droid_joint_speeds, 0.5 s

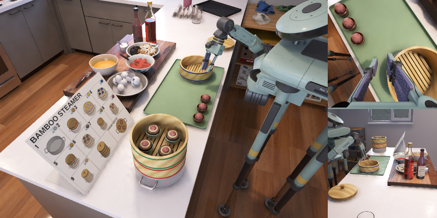R joints 74 93 -47 125 -52 99 -16, 536 3 125, 7 39 -92, 98 -17 0, 24. Torso joints 599. Base. Camera 11 974 809, 48 -55 -68, -75 -66 0

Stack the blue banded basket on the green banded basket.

[0.21, 0.00, -0.13, -0.10, 0.02, 0.00, -0.36, 0.80, 0.001, 0.000, 0.000, 0.000]
